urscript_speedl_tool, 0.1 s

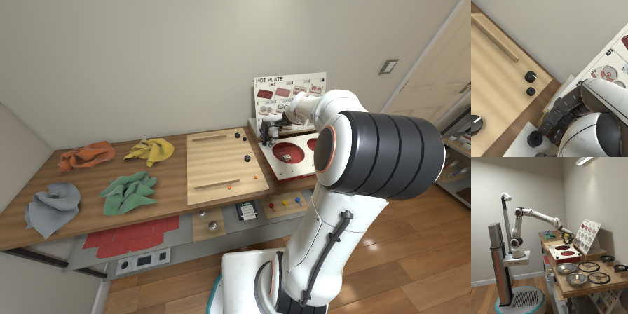R 173 528 643, 0 100 1, -38 -1 92, 25, tips 22 44 176, 34 91 179, 9 90 178, -14 57 94, -30 55 85. Base. Head -5 45. Camera 621, 0 71 71, 100 0 0

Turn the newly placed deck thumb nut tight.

speedl(in_tool([0.143, 0.016, 0.006, 0.00, 0.00, 0.00]), a=5)
rq_move(209)
set_thumb([0.000, 0.000, 0.000])
set_index([0.000, 0.000, 0.000])
set_middle([0.000, 0.000, 0.000])
set_ring([0.000, 0.000, 0.000])
set_little([0.000, 0.000, 0.000])
set_base([0.000, 0.000, 0.00])
set_head([0.00, 0.00])
